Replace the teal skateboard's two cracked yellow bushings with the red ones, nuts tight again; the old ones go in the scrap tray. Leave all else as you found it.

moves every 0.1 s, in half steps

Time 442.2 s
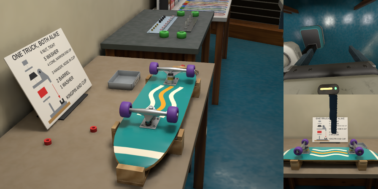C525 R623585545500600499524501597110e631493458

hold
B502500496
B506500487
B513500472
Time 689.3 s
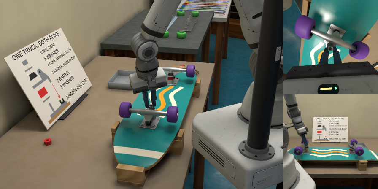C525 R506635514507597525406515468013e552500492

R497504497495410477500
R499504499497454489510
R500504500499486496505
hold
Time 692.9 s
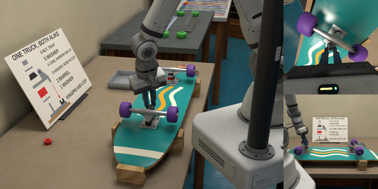C525 R506635514507597525411518458013e552500492

R497500497495412477500
R499496499497456489500
hold
R500496500
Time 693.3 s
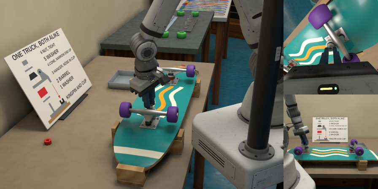C525 R506635514507597525429523433013e552500492

hold
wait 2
R499488496
R500478494499504501500
R504470504496522504500
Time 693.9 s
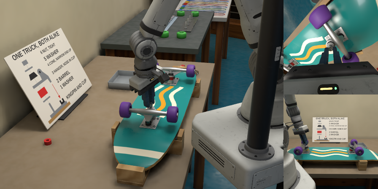C525 R505633513507597525428522434013e554499491

R510474519491546508500
R511484528489562511500
R512498533487566513500
R512512536487568513500
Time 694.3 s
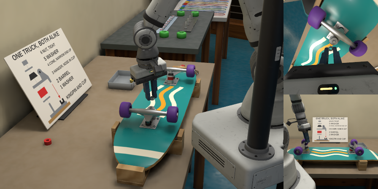C525 R507629517508598516410514459013e558497495

R514526537487570513500
R512540536487570513500
R511552534490566513500
R508562528493552510500
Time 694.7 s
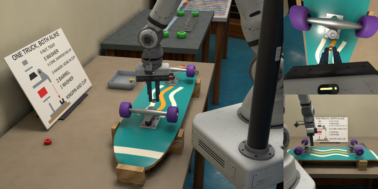C525 R510637525503600503401503512013e555500503

R505566520493534507500
R503554509496518504500
R503536503
R501518499
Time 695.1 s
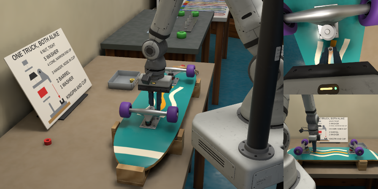C525 R511648528500600499404500528013e547505509

R500508500
hold
hold
R500500500
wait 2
